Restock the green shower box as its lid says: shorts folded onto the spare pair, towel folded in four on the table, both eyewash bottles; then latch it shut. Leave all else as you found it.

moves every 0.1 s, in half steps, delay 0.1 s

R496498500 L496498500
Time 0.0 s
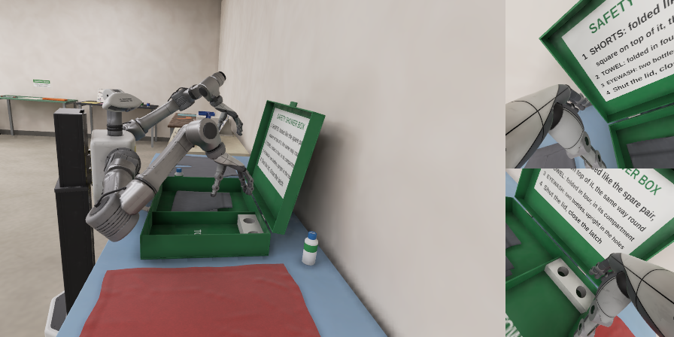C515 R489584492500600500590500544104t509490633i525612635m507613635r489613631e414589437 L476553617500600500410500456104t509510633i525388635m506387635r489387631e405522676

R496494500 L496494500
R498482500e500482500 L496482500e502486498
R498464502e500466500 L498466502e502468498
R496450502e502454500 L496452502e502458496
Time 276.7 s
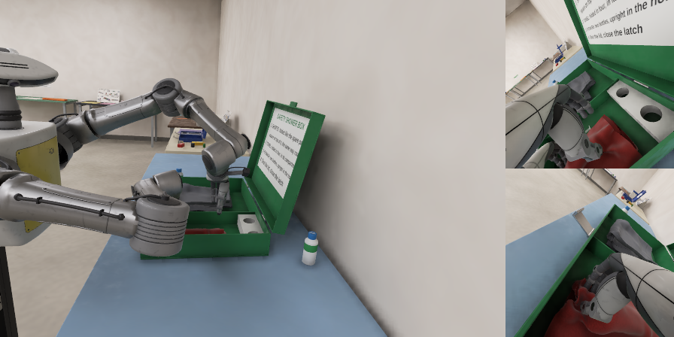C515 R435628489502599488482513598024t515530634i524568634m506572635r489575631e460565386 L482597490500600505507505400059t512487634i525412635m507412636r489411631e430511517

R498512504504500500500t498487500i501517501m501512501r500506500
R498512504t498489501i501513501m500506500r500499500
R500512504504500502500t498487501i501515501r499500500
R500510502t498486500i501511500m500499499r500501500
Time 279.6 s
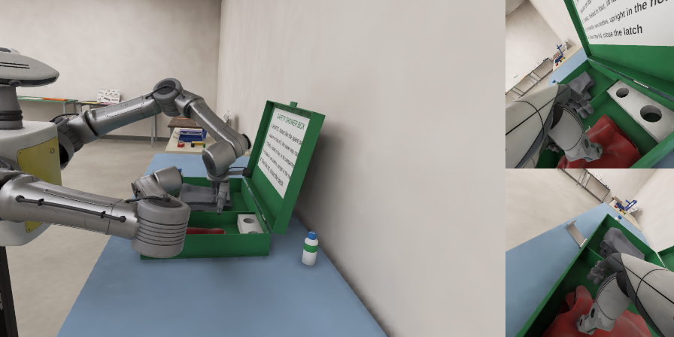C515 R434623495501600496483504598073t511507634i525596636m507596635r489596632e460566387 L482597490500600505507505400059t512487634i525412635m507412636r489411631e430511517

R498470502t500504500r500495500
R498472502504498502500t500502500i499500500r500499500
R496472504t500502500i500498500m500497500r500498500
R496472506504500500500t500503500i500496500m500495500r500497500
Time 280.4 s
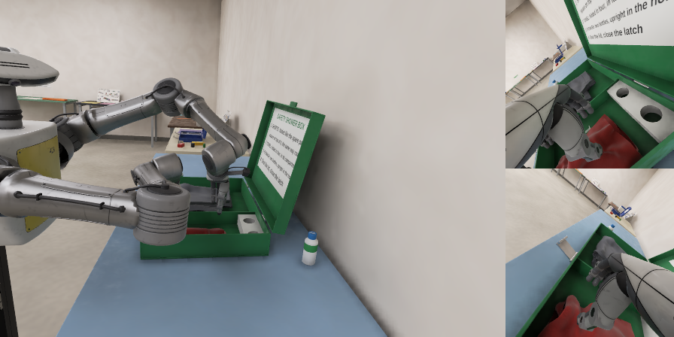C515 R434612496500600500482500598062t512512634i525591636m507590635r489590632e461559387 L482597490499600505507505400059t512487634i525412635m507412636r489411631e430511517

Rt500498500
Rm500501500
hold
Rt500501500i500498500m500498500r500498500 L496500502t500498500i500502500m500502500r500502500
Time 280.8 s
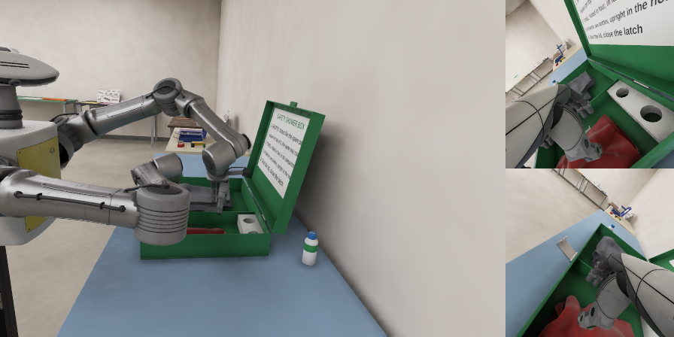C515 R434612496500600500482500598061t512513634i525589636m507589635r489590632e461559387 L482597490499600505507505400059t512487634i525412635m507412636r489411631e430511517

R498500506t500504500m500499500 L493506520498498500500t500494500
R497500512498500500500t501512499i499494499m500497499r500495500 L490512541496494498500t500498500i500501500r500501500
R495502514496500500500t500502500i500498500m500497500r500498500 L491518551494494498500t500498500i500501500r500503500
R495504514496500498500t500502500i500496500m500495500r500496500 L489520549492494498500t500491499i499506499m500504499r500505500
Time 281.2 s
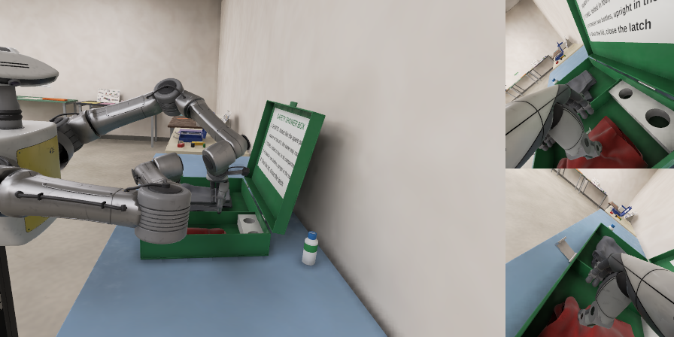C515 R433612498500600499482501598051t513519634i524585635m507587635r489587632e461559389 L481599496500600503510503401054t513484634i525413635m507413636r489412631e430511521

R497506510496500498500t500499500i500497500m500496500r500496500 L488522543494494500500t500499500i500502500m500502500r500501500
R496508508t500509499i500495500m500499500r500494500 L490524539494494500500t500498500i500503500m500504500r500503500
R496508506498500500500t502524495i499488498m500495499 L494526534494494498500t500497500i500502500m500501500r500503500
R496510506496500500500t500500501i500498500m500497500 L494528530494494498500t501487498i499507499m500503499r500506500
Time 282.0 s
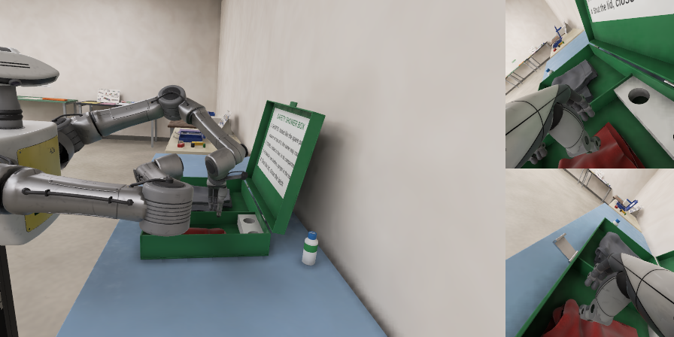C515 R433616501501600493482507598037t514525634i525577635m507579635r489577632e461559395 L479611510501600494517494402039t514476634i525421635m507420635r489420631e427517537

R498522498t500501500i500499500 L495542512t500499500i500500501m500501500r500501500
R498524498t499496500i500501500m500498500 L497544510t500498500i500503501m500503500r500503500
R498524498t500498500 L496542508t500496499i500502499m500503499
R498522498 L496536504t501486497i500507498m500505499e510524493
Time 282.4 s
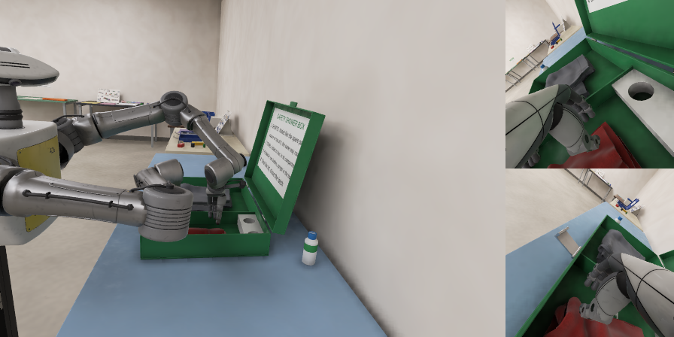C515 R433621501501600493482507598035t515526634i525576635m507578635r489577632e461563395 L478621513501600494518494402034t515474634i524424636m507423635r489424631e428522539

R498520500 L496530500t500501500i500501500m500501500e509520489
R498518498 L498522500t499505501
R498518498 L498518500
R498518498 L498518498
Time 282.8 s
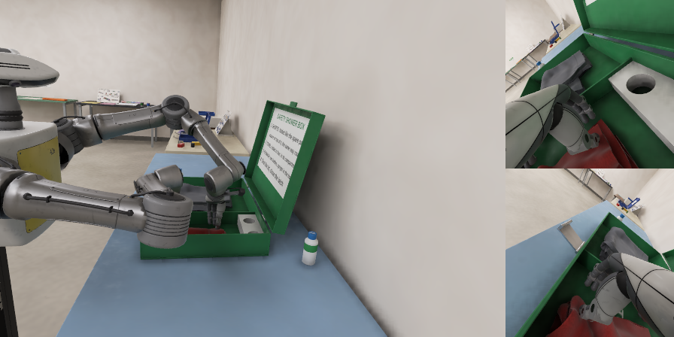C515 R433626501501600493482507598036t514525634i525577635m507577635r489577632e460566395 L478627514501600494517494402030t515472634i525426635m507425635r489425631e430526538

R498518498 L500516498
R498516498 L500514498
R498516500 L498512500
R500516500 L498512500t500502501
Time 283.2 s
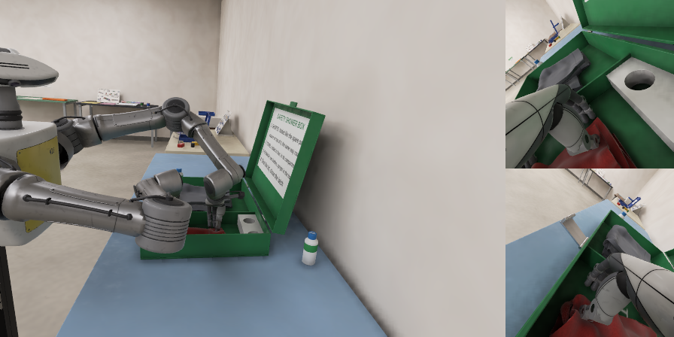C515 R433629501501600493482507598037t514524634i525577635m507577635r489577632e460569395 L478629513502600494517493402031t515472634i525426636m507425635r489425631e430528538

hold
R500512498t500502500
Lt499503501
hold
Rt500502500i500499500m500499500r500498500 Lt500501501i500502500m500501501r500501500
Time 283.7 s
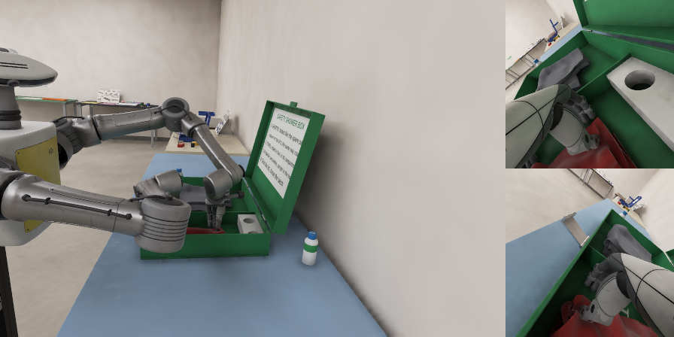C515 R433630501502600492482508598037t514524634i525577635m507577635r489577632e460569396 L478630513502600493517493402031t515472634i525426636m507425635r489425631e430528538

R500512500496500500500t500503500r500497500 L500512498496500500500t500499500m500501500r500504500
R500510502490500499500t501513498i499494499m500497499r500496500 L500510498490500499500t501491498i500506499m500503499r500506500
R498510504488500499500t500502500i500498500m500498500 L500510500488500499500t500499501i500503500m500503500r500502500
R498508504488500499500t500499500i500497500m500496500r500497500e500480526 L500508500488498499500t500496499i500504499m500502499r500503500
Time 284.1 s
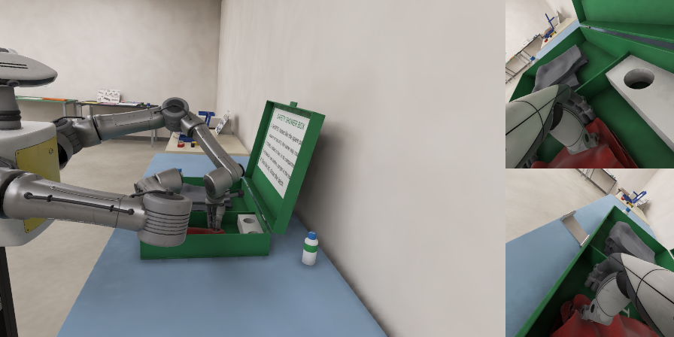C515 R433630501503599487482514597033t514525634i524573635m507575635r489573632e460568399 L478630513503599487517487402024t515469633i525430635m507427635r489429631e430528541

R498506506488500499500i501498501r500497500 L500506500486500497500t502480494i499511497m500506498r500503500
R498506504488500497500i501498501m500496501r500496500 L500506498486500497500t504465485i498521492m500511496r500505500
R500506500492500498500i501498501m500496501r500496500 L500506498t505461481i498521491m499512496
R500506498i500497500m500496500r500496500 L500504498t503468484i498517493m499510497r500503500
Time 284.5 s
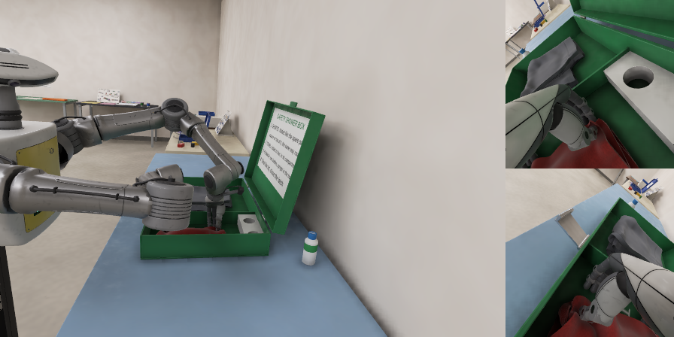C515 R433630502504598479483522596032t514523634i525570635m507572635r489570632e460562405 L478630512504597478517478404006t517458631i524438633m507433633r489432631e427529546

Ri500497500m500495500r500496500 L500502496t503469483i497518492m500508497r500503500
R500506498t501507499i500498499m500499499r500496500 L500502496t503469483i497519492m500508497r500504500
Rt502522495i499490497m500496498 L500504494t504468482i497521491m500509497r500504500
R500506498t503529492i498487495m500494497r500498500 Lt504469482
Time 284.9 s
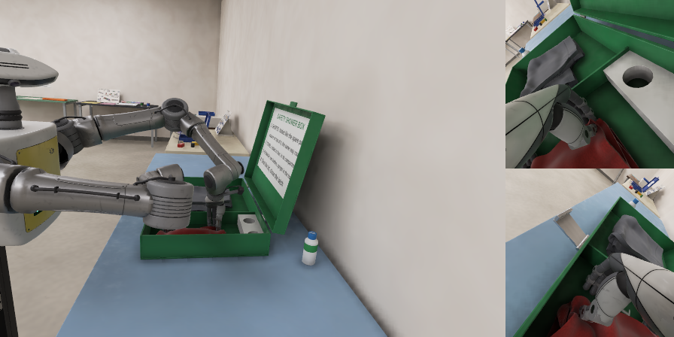C515 R433630503504597478483522596026t514525634i525567635m507567635r489565632e459562406 L478630511504597477517477404001t518454630i525438634m506437633r489437631e427529546

Rt504535487i498482494m499490497r500498500 L502502494t504469482i498523490m500510497r500502500
R500500500t503531485i498483493m499489496r500497500 L502504494t504469482r500502500
Rt502523489i498485494m499491497r500496500 Lt504469483
Rt502522488i496482492m500491497r500495500 Lt504469482i501525489m499510496r500502500
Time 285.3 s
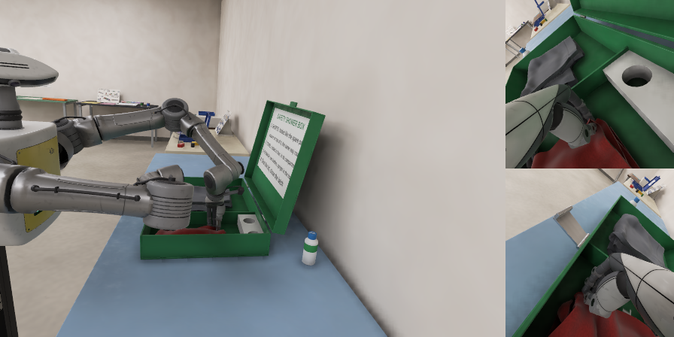C515 R433631503504597477482523596000t519550628i525557632m506558632r489562632e459563406 L478630511504597478517477404000t518452630i520437634m506438633r489440631e427529546

Rt502523488i495481492m500490497r500495500 Lt503469482
Rt502525486i495479491m500489496r500495500 L502504496t504469482m500511496
Rt502526486m500489496r500496499 Lt504469482r500501500
Rt503527485i494478490m500488496r500496499 Lt504469482r500502500
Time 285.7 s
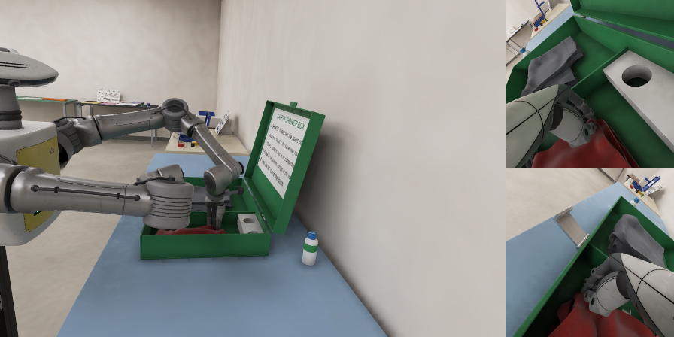C515 R433630503504597477482523596000t519550629i525557634m506555633r489556632e459562406 L478630511504597478517477404000t519452630i523437635m506438634r489441632e428529545

R502500500t503527484i496476488m499489495r500497500 L502504496t504469482i497526488m499512495
Rt503529483i496475487m498489494 Lt504469481
R500500498t503530482i495475487m498489494 L500502496t504469481
Rt503528483i494474487m500496498r500499500 L500502496t504468481m500513495
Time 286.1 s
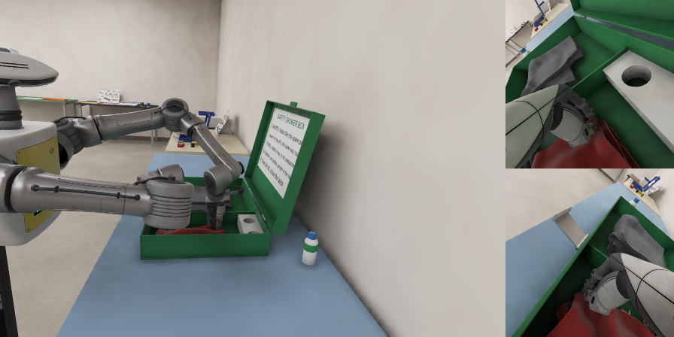C515 R433630503504597477482523596000t519552629i525557635m505546629r489552632e459562407 L478630511504597478517477404000t519452630i525438635m506438634r489442632e428529545

Rt503527484m501498500 Lt504468481
Rt503527483 Lt504468481r500501500
Rt503528483i493473486m500498499 Lt504468481i495526488
Rt503529483i492472486m499497499 Lt504468481
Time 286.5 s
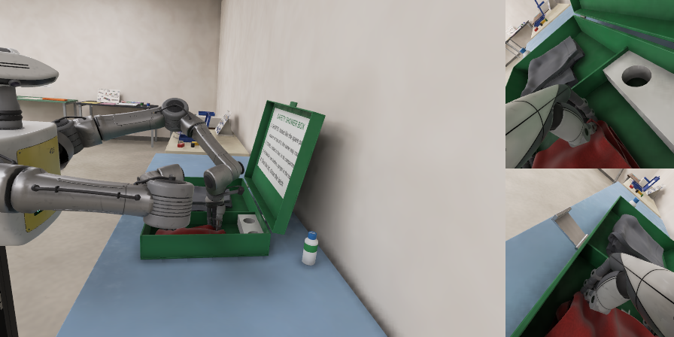C515 R433630503504597477483523596000t519552629i526557636m506544629r489551631e459562406 L478630511504597478517477404000t519452631i525438635m506438634r489443632e428529545

Rt503529482 Lt504467481
Rt503530482i492472486 Lt504467480m500513494r500501500
Rt504531481m499497499 Lt504467480i495526487
Rt504531481i491472485 Lt504467480m499514494
Rt504532481m499496499 Lt504467480r500501499
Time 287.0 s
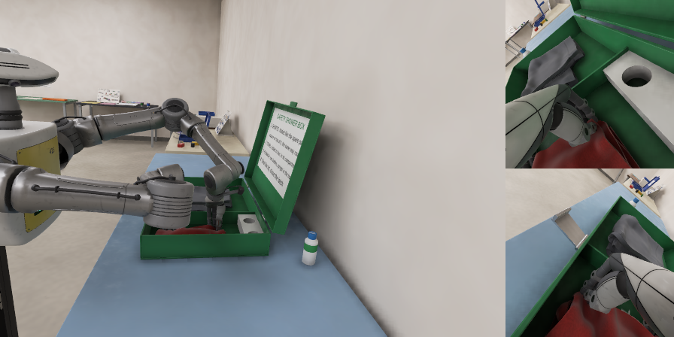C515 R433630503504597477483523596000t519552630i526556636m506543630r489551632e459562406 L478630511504597478517477404000t518452631i525438636m507438634r489443632e427529545

Rt504531481i492475487 Lt504467480
R498494496502500500500t502525486i492477488m500500499r500502500 Lt504467480
R498484496504500500500t500510497i496488495m501506502r500504500 Lt504467480
R500478496504500500500t498492503i498501499m501515505r500508500 Lt504467480
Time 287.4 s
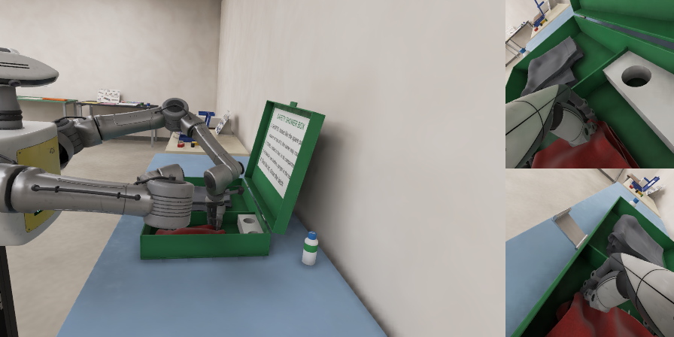C515 R433630503504597478483522596000t519552631i527556636m506543630r489551632e459562406 L478630511504597478517477404000t518452631i525438636m505438635r489444631e428529545

R500476496506500502500t498492504i498501500m501513505r500504500 Lt504467480
R500480498506500502500t498489503i498503499m501514505r500505500 Lt504467480i495527487
R500484498506500502500t499493503i499499499m500509504r500501500 Lt504467480
R500486498t498489502i499501499m500511503r500504500 Lt504467480
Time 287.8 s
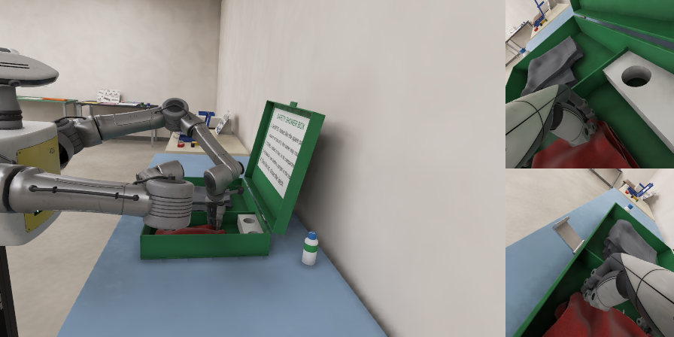C515 R433626503503598481483519597000t519550632i526560637m506550632r489558631e460561404 L478630511504597478517477404000t518452631i525438636m505438635r489444631e427529545

R498488496504500500500t499495501i499499500m500504502r500501500 Lt504466480r500501500
R498490498t499495500i500503500m500504500r500504500 Lt504466480
R500490498502500502500t500499500i500501500m500501500r500501500 Lt504466480
R500492498502500502500t499496500i500504500m500504500r500504500 Lt504466480m500514494
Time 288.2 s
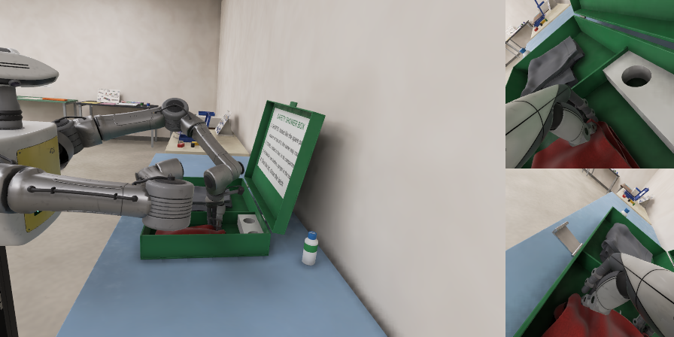C515 R433623503503599484483516597004t517541634i525560636m506560636r489561631e460560402 L478630511504597478517477404000t518451631i526438636m505438635r489444631e427529545

R500492496504500500500t500499500i500501500m500501500r499500500 Lt504466480
R498494496t499497500i500504500m500504500r500503500 Lt504466480
R500494496502500500500t500500499i500501500m500501500r500501500 Lt504466479r500501500
R500496498502500502500t499497500i500504500m500504500r500504500 Lt504466479i494528486m500515493
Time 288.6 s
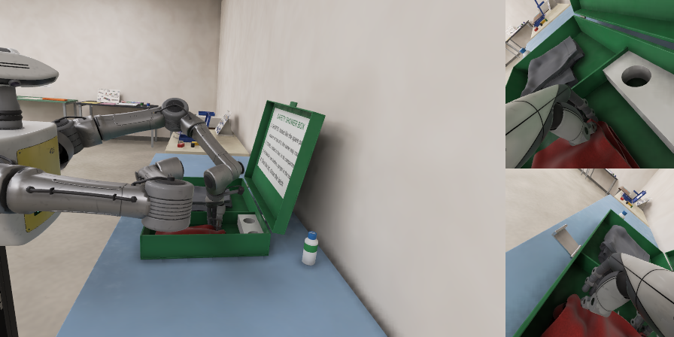C515 R433621503503599487482514597009t516538634i525563636m506563635r488563631e460560401 L478630510504597478517477404000t519451631i526438636m505438635r489444631e427529545

R500496498504500502500t499494500i500506500m500506500r500506500 Lt504466479
Rt498490500i500509500m500509500r500509500 Lt504466479
Rt498490500i500510500m500510500r500510500 Lt504466479m501514493
Rt499493500 Lt504466479
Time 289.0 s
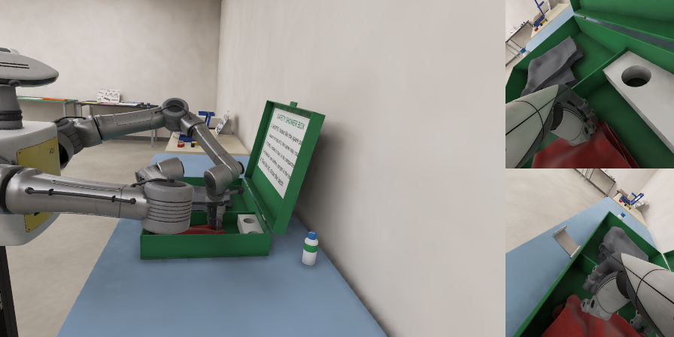C515 R433621503502599488482512598022t515532634i525570636m507570635r489570631e460561399 L478630510504597478517477404000t519451631i526438636m504439635r489445631e427529545

Lt504466479
Lt504466479r500501500
Lt504466479
R500498496 Lt504466479
Lt504466479
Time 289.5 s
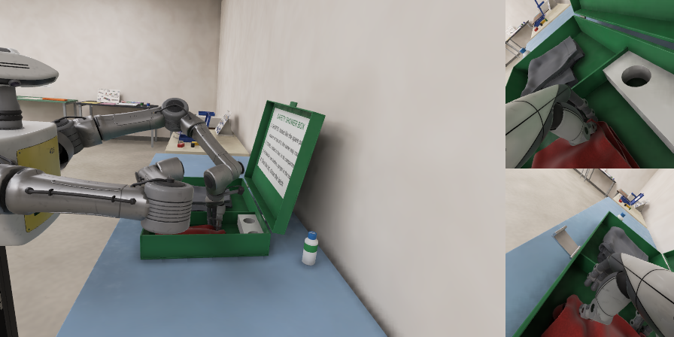C515 R433621503502599488482512598036t514525634i525577636m507577635r489577631e460561399 L478630510504597478517477404000t519451631i526438636m505439635r489445632e427529545

R500500496 Lt504466479
R500500498 Lt504466479
Lt504466479
Lt504466479
L500500498t504466479
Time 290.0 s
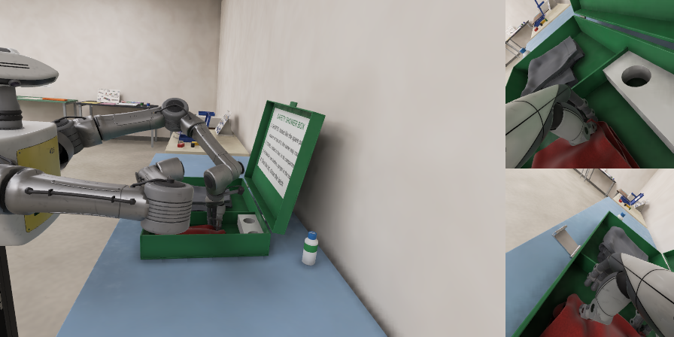C515 R433621502502599488482512598036t514525634i525577636m507577635r489577631e460561399 L478630510504597478517477404000t519451631i526438636m505439635r489445632e427529545

L502494498502500500500t504466479
L502486498506500502500t504466479
L502480500508500502500t504466479
L500478500508500502500t504466479
